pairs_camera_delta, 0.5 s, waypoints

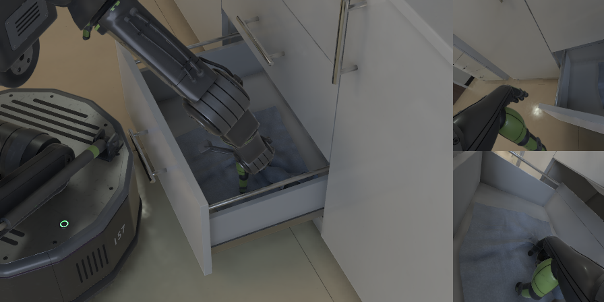R 43 55 1725, -7 66 75, 16 -73 66, 40, tips 15 9 124, 15 84 125, 6 43 74, -10 40 66, -21 39 60. L -281 -293 1680, 2 68 73, -41 68 -62, 96, tips 15 12 123, 21 -106 124, 4 -106 125, -13 -107 122, -28 -104 102. Camera 1420, -2 -68 -73

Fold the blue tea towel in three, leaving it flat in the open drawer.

R: position x=-1 y=+8 z=-4 rotation rx=-1.7 ry=+1.9 rz=+2.3 grip=-1 thumb thumb_x=+0 thumb_y=+1 thumb_z=+0 index index_x=+0 index_y=+0 index_z=+0 middle middle_x=+0 middle_y=+0 middle_z=+0 little little_x=+1 little_y=+0 little_z=+0 | L: position x=+0 y=+0 z=+0 rotation rx=-0.1 ry=+0.0 rz=+0.0
